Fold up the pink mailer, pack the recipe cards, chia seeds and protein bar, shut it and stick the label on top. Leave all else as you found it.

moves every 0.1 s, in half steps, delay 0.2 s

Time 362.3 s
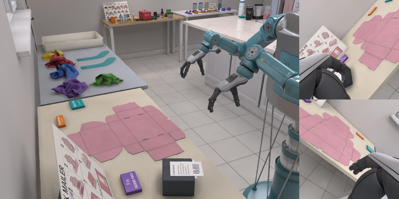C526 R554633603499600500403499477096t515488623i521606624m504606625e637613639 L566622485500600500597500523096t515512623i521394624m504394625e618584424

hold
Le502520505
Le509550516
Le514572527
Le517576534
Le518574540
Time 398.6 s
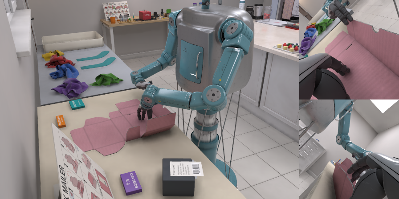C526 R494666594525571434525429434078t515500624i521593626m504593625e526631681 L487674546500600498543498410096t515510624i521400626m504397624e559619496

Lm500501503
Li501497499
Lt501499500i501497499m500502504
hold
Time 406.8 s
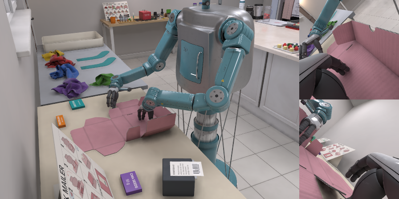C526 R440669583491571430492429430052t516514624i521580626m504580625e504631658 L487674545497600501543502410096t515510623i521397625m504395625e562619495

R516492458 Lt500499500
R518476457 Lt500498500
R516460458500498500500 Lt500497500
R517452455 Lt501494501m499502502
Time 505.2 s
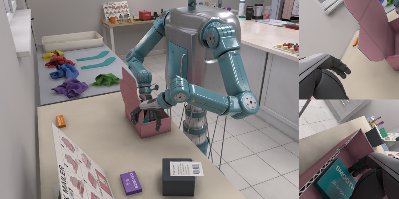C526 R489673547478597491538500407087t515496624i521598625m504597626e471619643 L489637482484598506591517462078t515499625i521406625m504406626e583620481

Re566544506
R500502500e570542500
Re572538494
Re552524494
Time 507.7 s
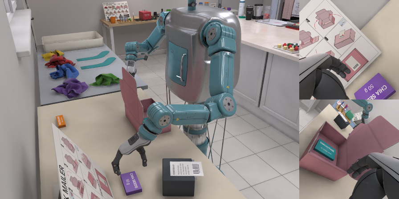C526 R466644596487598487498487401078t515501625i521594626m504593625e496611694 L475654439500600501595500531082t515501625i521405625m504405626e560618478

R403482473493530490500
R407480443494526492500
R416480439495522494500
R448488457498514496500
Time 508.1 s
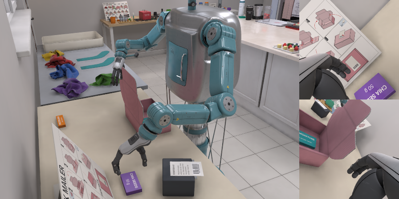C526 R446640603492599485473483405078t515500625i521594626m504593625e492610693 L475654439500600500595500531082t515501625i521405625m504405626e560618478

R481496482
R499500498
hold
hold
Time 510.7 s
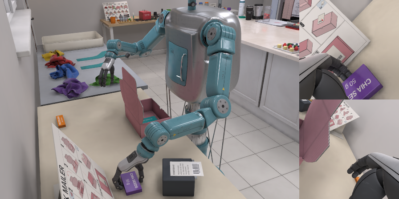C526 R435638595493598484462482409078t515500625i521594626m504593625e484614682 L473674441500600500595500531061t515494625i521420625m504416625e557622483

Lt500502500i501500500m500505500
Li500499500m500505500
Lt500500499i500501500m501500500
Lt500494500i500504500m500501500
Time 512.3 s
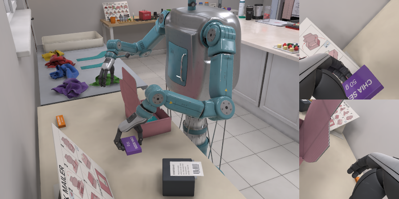C526 R435638595494598484462483409078t515500625i521594626m504593625e484615682 L473648467500600500595500531053t515492625i521424625m504424625e562625486

L499500498
L500500500
B500500501
B499497508
B498493521
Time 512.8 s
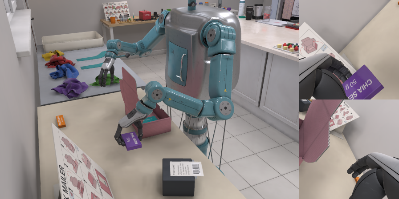C526 R435638595493598484462482409078t515500625i521594626m504593625e484615682 L473647469500600500595500531053t515492625i521424625m504424625e561626487

B497488536
Lt500487499i500508499 B496484549
B495480559
B495477567
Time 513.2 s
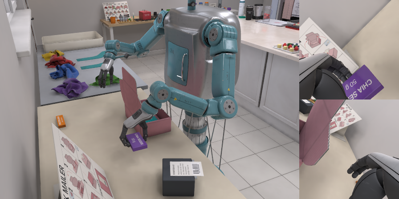C526 R435638590494598483468483407078t515500625i521594626m504593625e478615680 L480647467500600500593500536053t515492625i521424625m504424625e567626491

B495476572
R498500501 B495476573
B495477570
B496479564
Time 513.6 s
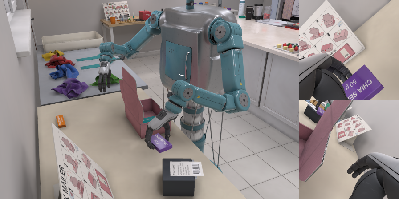C526 R435638576498598483487483402078t515500625i521594626m504593625e460615672 L503647464500600500584500554053t515492624i521424626m504424625e585626504

B496481555
B497485544
B497490531
B499495516
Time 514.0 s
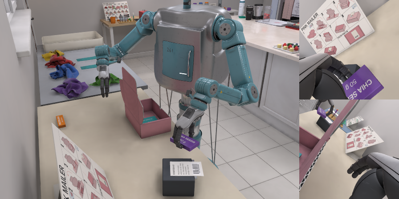C526 R438638561501598483506483402078t515500625i521594626m504593625e444614661 L527647465500600500572500569053t515492624i521424626m504424625e599626520

hold
hold
hold
hold
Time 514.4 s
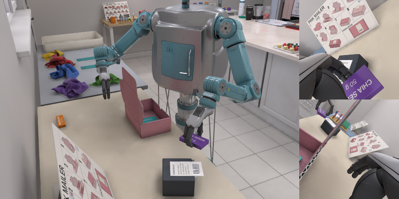C526 R440638557502598483512483402078t515500625i521594626m504593625e439614657 L534647466500600500568500573053t515492624i521424626m504424625e603626526

hold
hold
L478500540500506500500
L457502580500512500500
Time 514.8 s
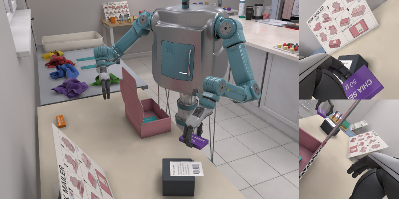C526 R440638557502598483512482402078t515500625i521594626m504593625e440614657 L534647466500600500568500573053t515492624i521424626m504424625e603626525

L447504602500514500500
L447502602500514500500
L447502602500516500500
L446502601500516500500
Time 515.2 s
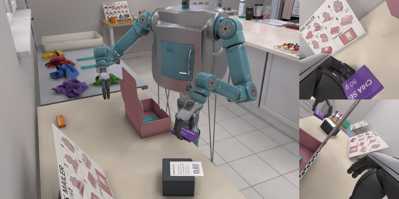C526 R440638557502598483512483402078t515500625i521594626m504593625e440614657 L526648482500600500574500568053t515492624i521424626m504424625e601629530

L446502601500514500500
L446502601502514499500
L448504600503516501500
L448504600503516501500
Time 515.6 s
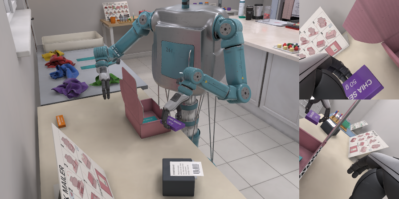C526 R440638557502598483512483402078t515500625i521594626m504593625e440614657 L514648503500600499580500560053t515492624i521424626m504424625e596633536

L446502601500514500500
L446500601500514500500e460508522
L446500601501516502500e465498496
L446502601503516501500e464490474
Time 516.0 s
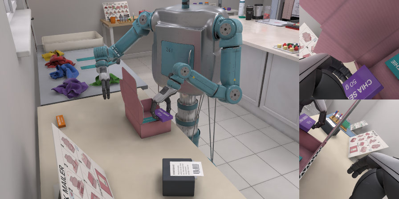C526 R440638557502598483512483402078t515500625i521594626m504593625e440614657 L505649521500600500586500552053t515492624i521424626m504424625e588636543

L448504600502514499500e454490481
L452504594500514500500e450496507
L470502560
L488500523
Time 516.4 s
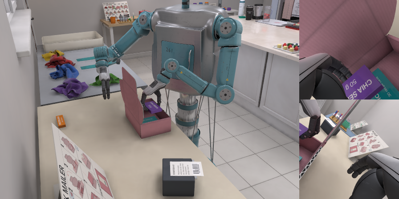C526 R440638557502598483512483402078t515500625i521594626m504593625e440614657 L494649542500600500591500542053t515492624i521424626m504424625e579635541

hold
hold
hold
L496536495502502499500t499487499
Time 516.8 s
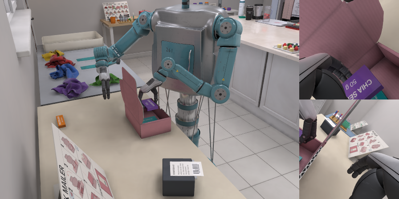C526 R440638557502598483512483402078t515500625i521594626m504593625e440615657 L490650550500600500592500539053t515492624i521424626m504424625e575635543

L491572491502504499500
L494586492
L497574497
L500556500
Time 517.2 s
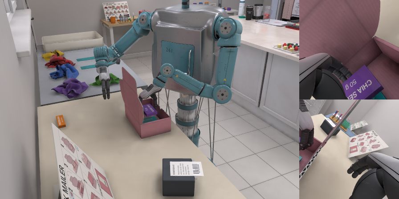C526 R440638557502598483512482402078t515500625i521594626m504593625e440615657 L489659549501600501593499538053t514492624i521425626m504424625e578635544

L500536500t501490500i500506499m500503500
L500518500t500497500i500502500m500501500
Lt500501500i500499500m500499500
Lt500501500i500499500
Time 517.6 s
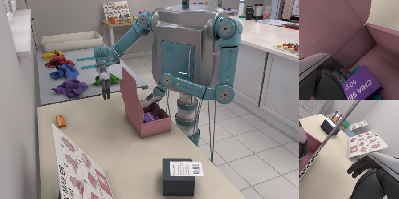C526 R440638557502598483512483402078t515500625i521594626m504593625e440615657 L489669549501600501593499537053t514492624i521424626m504423625e582636545

Lt500501500i500498500m500498500
Lt500502500i500498500m500498500
Lt500505500i500493500m500493500
Lt501504500i500490500m500491500
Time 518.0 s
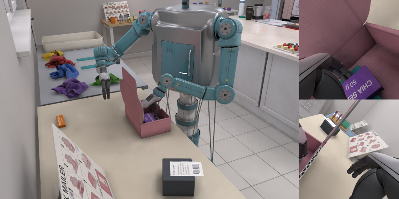C526 R440638557502598483512482402078t515500625i521594626m504593625e440614657 L489670549500600501593499537057t514494624i521422626m504422625e582636545

Lt501501500
Lt501498500
Lt501496500
hold
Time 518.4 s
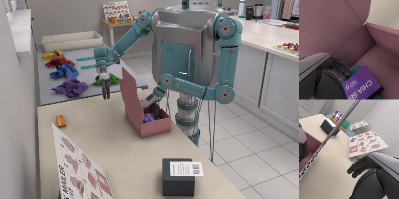C526 R440638557502598483512482402078t515500625i521594626m504593625e440615657 L489670549500600501593499537070t514498624i521413626m504413625e582636545

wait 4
L499500498
hold
hold
hold
R496500500500502500500t500499500i500501500 L500492500
R471508500502516499500t500503500i500496500m500495500 L502454504
R445514500504530498500i500491500 L502412504t500503500i500497500m500497500
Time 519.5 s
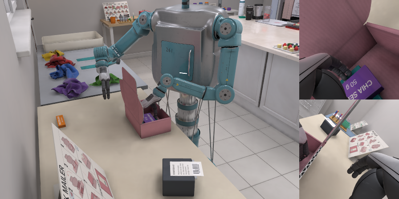C526 R440638557502598483512482402078t515500625i521594626m504593625e440615657 L489670548500600501593499537067t515494624i521412626m504412625e582636545

R430518500505538498500i500497500m500495500 L509396491499502503500t500506500i500495500m500494500e475488474
R428518499505538498500t500503500i500497500m500496500 L519404474499506503500t500505500
R428518499505540498500t500503500i500498500 L535432441498510505500
R429518499505540498500t500503500m500498500 L546462416499512507500
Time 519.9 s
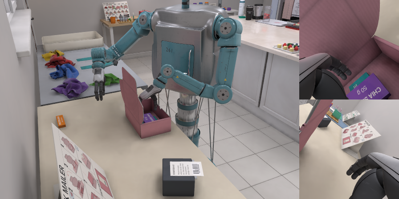C526 R430640557501599485494485401070t515503625i521588626m504589625e440615657 L489655548499600500593501537072t515497624i521409626m504410625e578635543

R429518499505538498500t500503500 L553478402499512507500
R429518499505538498500t500501500i500501500m500499500 L554482399499514507500
R428518501505540498500t500505500i500498500m500497500 L554482399497514508500
R428518501504540500500t500499500i500501500m500499500 L554482399498514510500
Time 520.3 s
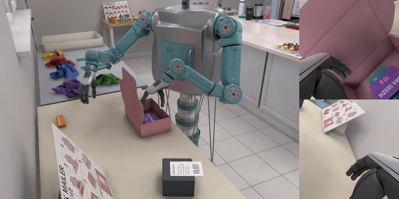C526 R415644557500599488467489406065t515506625i521586626m504586625e440616653 L498645533495600499595505530077t515499624i521407626m504407625e587631532

R428518499504538500500t500503500i500498500m500499500 L554482399498514510500
R429518499505538498500t500500499i500500499m500501500 L554482399497514508500
R429518499505538498500 L553482402497514508500
R428518499506538499500t500499500 L549484408499512507500
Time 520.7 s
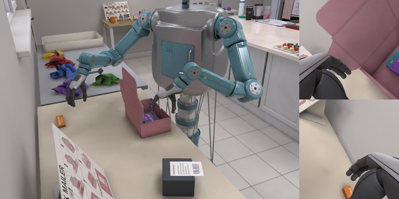C526 R400648557498600492442493419062t515508625i521586626m504584625e440617647 L509641512488599499597512519077t515499624i521407626m504407625e605622521

R428518501506540499500 L532490440500506504500
R428518501505540498500 L512496477499502503500
R428518499505538498500
R432516500504536500500 L499500503
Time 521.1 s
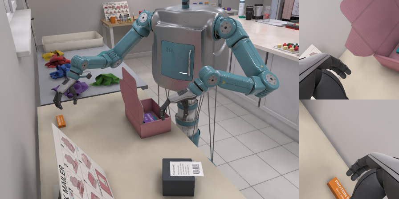C526 R385651558499600497422497438062t515508624i521585625m504585625e439616637 L518638494483599498598517511077t515499624i521407626m504407625e616613516

R458510499503524501500
hold
hold
hold
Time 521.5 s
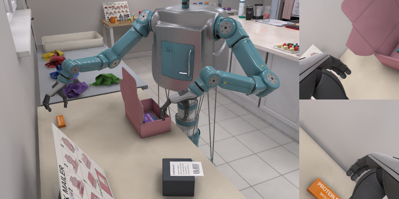C526 R373654558500600500410500457062t515508624i521585625m504585625e437613627 L518637494483599498598517511077t515499624i521407626m504407625e616613516

hold
R498538501
R496574502500502500500
R499586503
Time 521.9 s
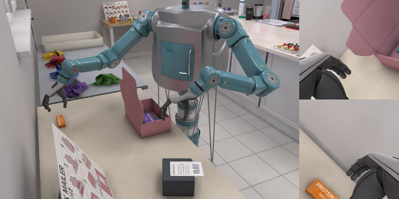C526 R372655558500600500409500458062t515508624i521585625m504585625e438613627 L518637494483599498598517511077t515499624i521407626m504407625e616613516

R500572500t500503500i500496501m500497500
R501554502t500505500i500494501m500495500
R500536500m500495500
R500518500t500504500i500495500m500495500
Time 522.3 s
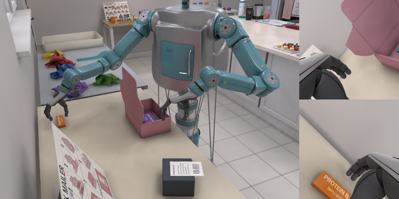C526 R372670558500600500409500459061t515508625i521585625m504584625e440615624 L518637494483599498598517511077t515499624i521407626m504407625e616613516

Rt500504500i500494500m500495500
Rt500504500m500495500
Rt500504500i500494500m500495500
Rt500504500i500494500m500495500
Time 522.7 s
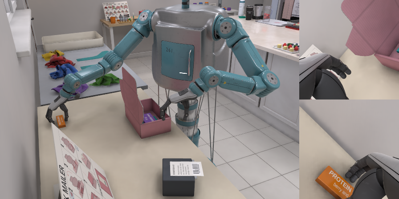C526 R372674558500600500409500459049t515514625i521578626m504578625e441615623 L518637494483599498598517511077t515499624i521407626m504407625e616613516

Rt500504500i500493500m500495500
Rt500505500i500493500m500495500
Rt500505500i500493500m500495500
R501504502t500505500i500492499m500495500
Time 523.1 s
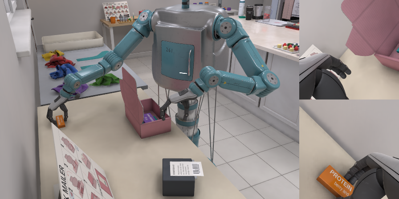C526 R372674558500600500409500459038t515518625i521572626m504571625e441616623 L518637494483599498598517511077t515499624i521407626m504407625e616613516

Rt500503500i500496499m500499500
Rt500508498i500494498m500499499
Rt501512497i500492497m500498498
Rt501513497i499491497m500497498
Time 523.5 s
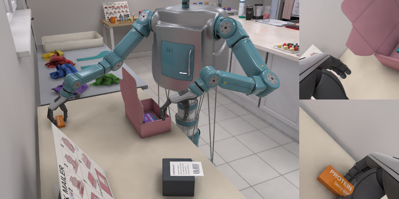C526 R372674558500600500409500459033t515520625i521568626m504568626e441616623 L518637494483599498598517511077t515499624i521407626m504407625e616613516

Ri499490498m500496499
R500502500
R500482500
R500448500
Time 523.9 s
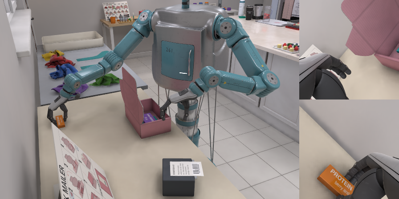C526 R372674558500600500409500459032t515521624i521567626m504568625e441616623 L518637494483599498598517511077t515499624i521407626m504407625e616613516

R498418501
R500406500
R502426499
R500462500
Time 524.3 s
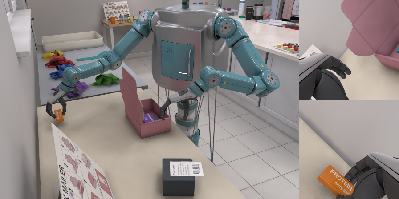C526 R372663558500600500409500459031t515521624i521567626m504568625e440615626 L518637494483599498598517511077t515499624i521407626m504407625e616613516

hold
hold
hold
hold
R499500498
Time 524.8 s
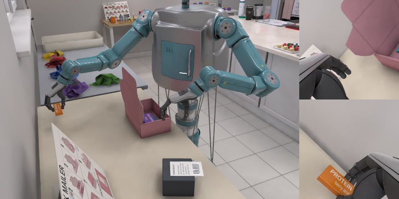C526 R372656558500600500409500459031t515521624i521567626m504568625e438613627 L518637494483599498598517511077t515499624i521407626m504407625e616613516

hold
R499500498
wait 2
B500501499
B497505492
B491513479
B484523464
B478532451
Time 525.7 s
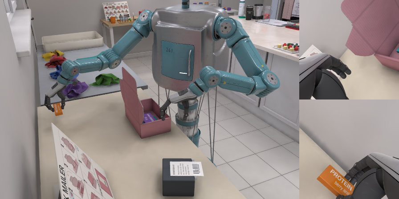C526 R372656559500600500408500460031t515521624i521567626m504568625e439613627 L517637494483599498598517510077t515499624i521407626m504407625e616613515

B474539441
B471544433
B470547428
B470548427
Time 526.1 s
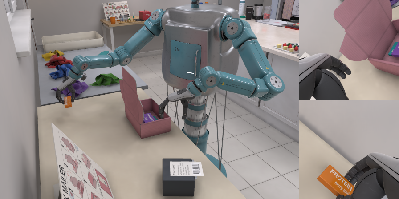C526 R382656583500600500404500473031t515521624i521567626m504568625e457613640 L517637498483599500598517497077t515499624i521407626m504407625e617613505

B471546430
B473542436
B476536444
B481529455
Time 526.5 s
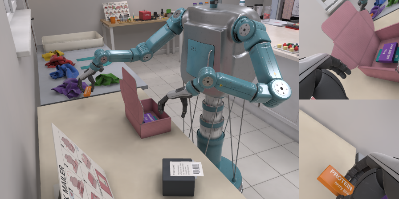C526 R403656616500600500400500494031t515521624i521567626m504568625e489613656 L517637504483599504595517475077t515499624i521407626m504407625e616613489

B486520468
R497502499502500499500 B493511483
hold
hold
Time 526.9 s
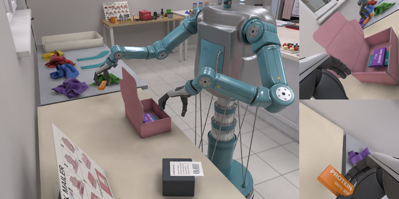C526 R421656635500600500400500509031t515521624i521567626m504568625e512613663 L518637508484599506591517462077t515499624i521407626m504407625e614613480

hold
hold
hold
hold
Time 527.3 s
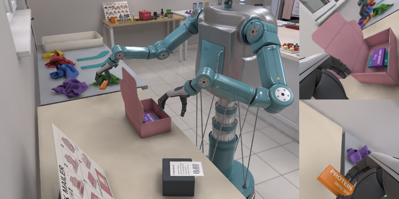C526 R421656636500600500400500509031t515521624i521567626m504568625e513613662 L517637508484599507591517461077t515499624i521407626m504407625e613613479

hold
R532490475500494500500
R566480447500490500500
R584478432500488500500
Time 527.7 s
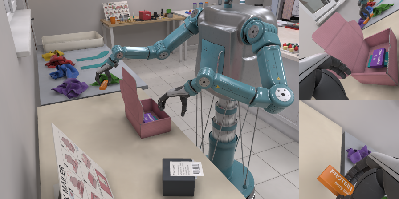C526 R422656635500600501400500509031t515521624i521567626m504568625e513613662 L517637508484599507591517461077t515499624i521407626m504407625e613613479

R582478433500488500500
R582478433501486497500
R582476433501486497500
R582476433499486498500
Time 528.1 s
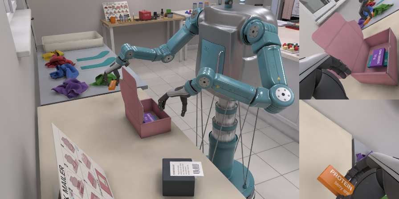C526 R438651622499600500400499501031t515521624i521567626m504568625e519619664 L517637508484599507591517461077t515499624i521407626m504407625e614613479

R584480432499486498500
R580482429500488500500
R576486425500488500500
R570490421499486498500
